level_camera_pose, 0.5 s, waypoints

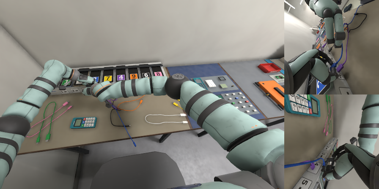R -265 468 354, -13 70 70, -99 -5 -14, 17, tips 14 18 90, 14 61 91, 6 36 62. L -289 504 406, 7 99 15, -99 9 -14, 3, tips 15 -28 90, 16 -48 92, 5 -38 53. Base. Head -9 46. Camera 1328, 2 82 58, 100 -3 0
R434617339487570570401495486017t500500500i500500500m500500500 L428626351507599515401509486003t500500500i500500500m500500500 B500500500 E500500

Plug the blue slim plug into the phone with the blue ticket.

R431619342487570570401495486018t500499500 L427626352507599515402509485000t500494497i501508495
